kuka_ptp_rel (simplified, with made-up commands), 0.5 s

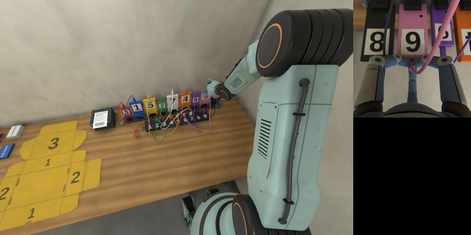R joints 18 29 114 -40 -22 -32, 593 -141 938, 74 -1 -68, 35 86 37, 6, tips 0 -12 130, 8 5 129, -9 6 131. Torso joints 270. Base. Camera 43 192 1509, 56 -14 -82, -24 -97 0

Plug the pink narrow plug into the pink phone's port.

PTP_REL {A1 -7.01, A2 -2.11, A3 -10.65, A4 12.15, A5 32.46, A6 -12.00}
GRIP(0.0)
SET_thumb({thumb_x 0.0, thumb_y 5.7, thumb_z -2.0})
SET_index({index_x -4.4, index_y -2.8, index_z -2.7})
SET_middle({middle_x 4.9, middle_y -3.0, middle_z -3.0})
